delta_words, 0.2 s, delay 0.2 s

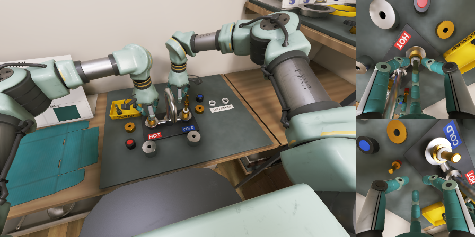R 2 457 504, 0 100 -1, -82 0 -57, 33, tips 0 -25 146, 21 12 147, -21 12 146. L -120 445 390, 0 100 0, -100 0 9, 29, tips 0 23 147, 20 -11 147, -19 -11 147. Base. Head -14 51. Camera 1446, 0 78 63, 100 0 0

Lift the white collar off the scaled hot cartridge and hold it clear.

R right 0 open 1t500500500i500500500m500500500 L down 11 away 1 open 1i500500500m500500500 B500500500 E501500
